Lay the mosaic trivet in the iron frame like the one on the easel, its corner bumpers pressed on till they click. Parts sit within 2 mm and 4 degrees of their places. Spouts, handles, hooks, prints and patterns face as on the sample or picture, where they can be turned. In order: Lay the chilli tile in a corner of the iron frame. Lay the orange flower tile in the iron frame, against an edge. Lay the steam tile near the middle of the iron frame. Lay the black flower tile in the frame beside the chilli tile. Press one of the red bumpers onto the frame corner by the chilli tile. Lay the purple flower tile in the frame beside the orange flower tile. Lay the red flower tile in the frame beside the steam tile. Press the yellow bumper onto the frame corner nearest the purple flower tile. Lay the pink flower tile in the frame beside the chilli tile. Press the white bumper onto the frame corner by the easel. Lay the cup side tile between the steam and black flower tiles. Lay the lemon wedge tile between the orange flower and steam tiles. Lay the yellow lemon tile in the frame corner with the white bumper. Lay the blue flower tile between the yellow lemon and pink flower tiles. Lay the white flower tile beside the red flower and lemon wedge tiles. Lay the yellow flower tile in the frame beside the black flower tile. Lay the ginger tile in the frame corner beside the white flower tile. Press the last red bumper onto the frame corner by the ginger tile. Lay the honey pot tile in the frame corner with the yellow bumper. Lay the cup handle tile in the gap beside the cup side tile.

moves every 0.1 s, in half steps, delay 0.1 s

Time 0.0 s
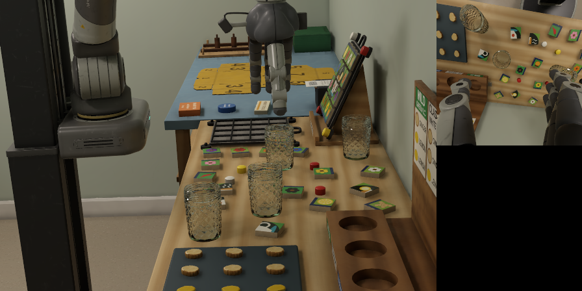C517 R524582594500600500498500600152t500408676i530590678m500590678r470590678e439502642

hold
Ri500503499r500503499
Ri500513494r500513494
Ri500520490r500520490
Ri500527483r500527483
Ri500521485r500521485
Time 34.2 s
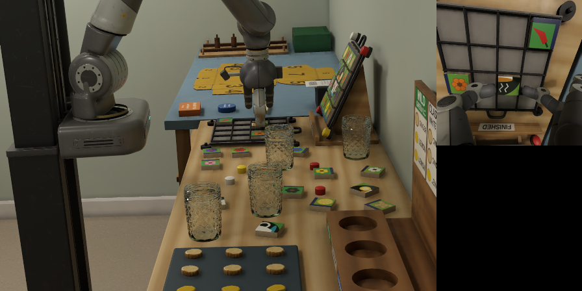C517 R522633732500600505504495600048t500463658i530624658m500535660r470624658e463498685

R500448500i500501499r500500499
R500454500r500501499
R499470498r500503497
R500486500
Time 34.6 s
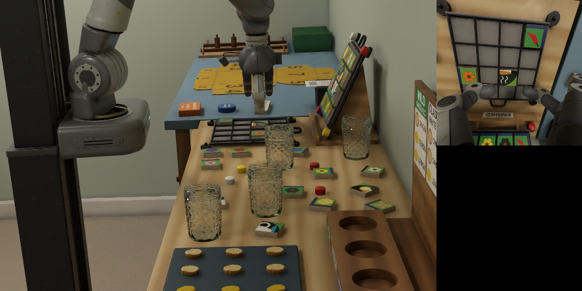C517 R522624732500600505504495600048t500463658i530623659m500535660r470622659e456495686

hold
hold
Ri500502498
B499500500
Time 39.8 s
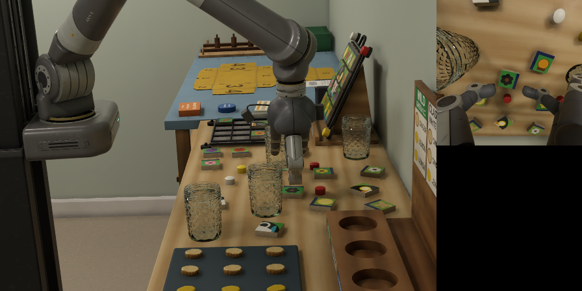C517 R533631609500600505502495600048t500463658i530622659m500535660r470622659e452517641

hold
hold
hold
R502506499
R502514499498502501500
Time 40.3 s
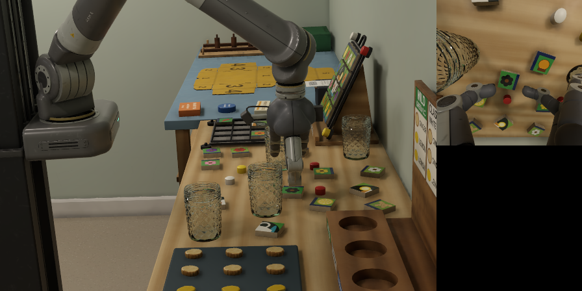C517 R533632609500600505502495600048t500463658i530622659m500535660r470622659e452518641

R502526499
R501532502
R500530500
R500520500
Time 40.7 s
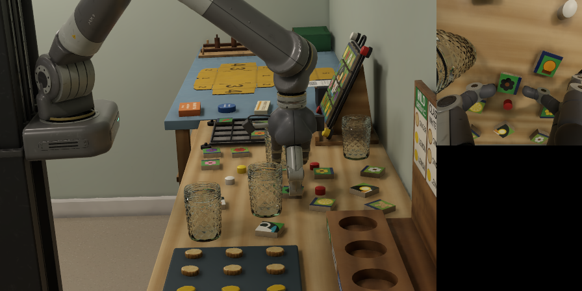C517 R533638609500600505503495600048t500463658i530622659m500535660r470622659e454520640

R498508501
R498502501
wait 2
Rt500505499i500502498m500495500r500502498
hold
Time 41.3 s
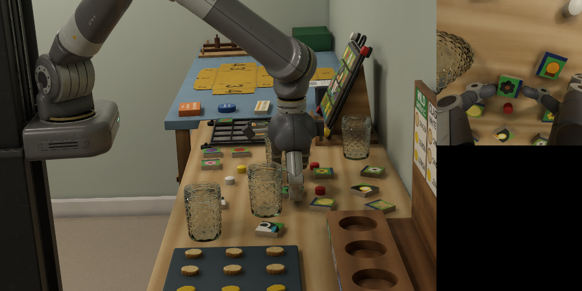C517 R533639609500600505503495600046t500464658i530622659m500534660r470622659e455520639

Rt500504500m500495500
Rt500506500i500503497m500495500
Rm500495500
Rt500502499i500503497m500496499
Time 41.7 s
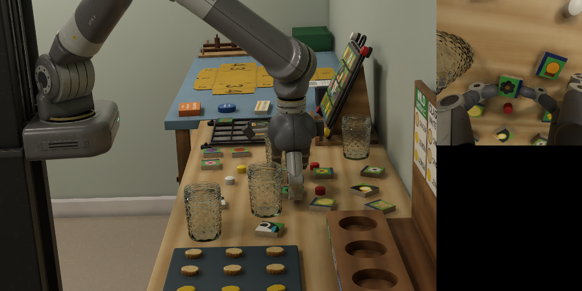C517 R533639609500600504503496600039t500468658i530621660m500530660r470621660e454520639

Rt500503498i500501499m500494497r500500499
Rt500505498i500499501m500492497r500498501
Rt500506498i500498501m500492497r500498502
Ri500498502m500491497r500499500
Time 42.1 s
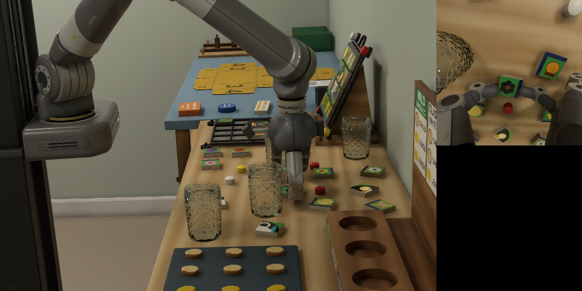C517 R533639609500600505503495600038t500468658i530619662m500530660r470616665e455520639

hold
Rt500507497i500494504m500489496r500500499
Rt500508497i500496503r500502499
Ri500495503m500488495r500503498
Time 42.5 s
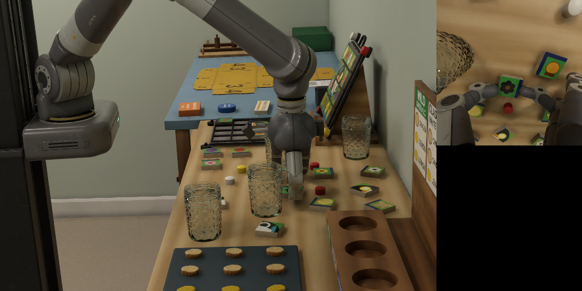C517 R533639609500600504503496600038t500468658i530614666m500530660r470611668e454520639

R500492500i500494504m500487495r500502498
R500474500t500509496i500494504m500486494r500499500
R496456502500492500500t500509496i500493504m500487494r500498501
R486442504500480500500t500510496m500486494r500494504
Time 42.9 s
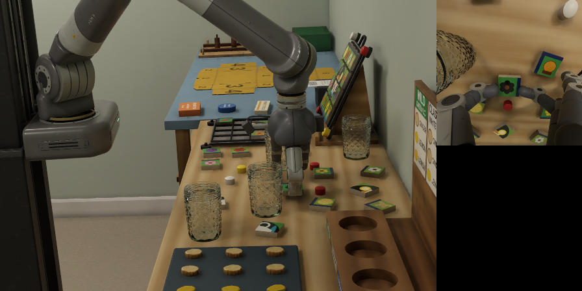C517 R533634609500600504500496600035t500469658i530607670m500528660r470612667e453518641

R478448510500470500500i500495503m500485494r500492505
R470468517500464500500t500511495i500494503m500484493
R462486528500462500500t500512495m500483493r500494503
R456496539500462500500i500495502m500482492r500494503
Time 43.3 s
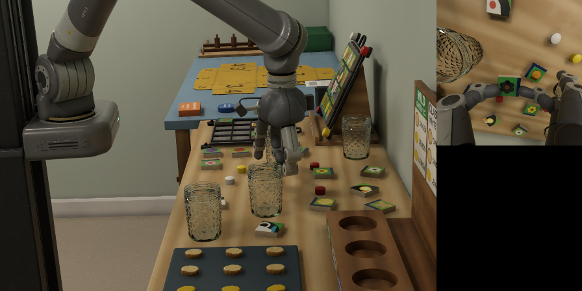C517 R526626613499600504475496597035t500469659i530600674m500528660r470604672e446511644

R448498551500462500500t500512494i500496502r500494503
R442498567500462500500r500494503
R439498579500464500500
R438500588501468502500
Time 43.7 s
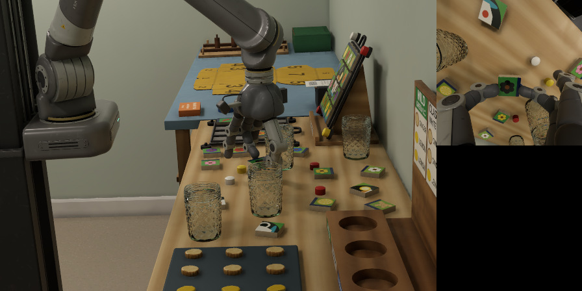C517 R514626627499600503448497585035t500469659i530596676m500528660r470597675e436503651

R443500595501470502500i500498501r500498501
R449500599501472502500
R456498603501474502500
R463498604501474502500
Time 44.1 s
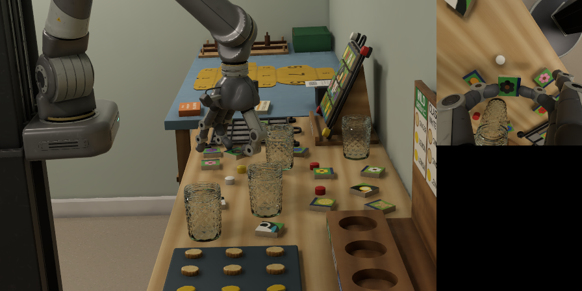C517 R502626649498600502431497572035t500469659i530595676m500528660r470596676e428496663

R472500606501474502500
R480500609501474502500
R487500610501474502500
R493498608503472501500
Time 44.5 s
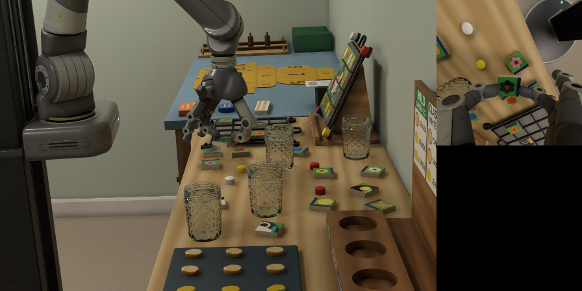C517 R498626672497600501418497557035t500469659i530595676m500528660r470595676e425493673

R498498610503472503500
R503500610503472503500e519504505
R505500611503470501500e525506502
R504500609502470499500
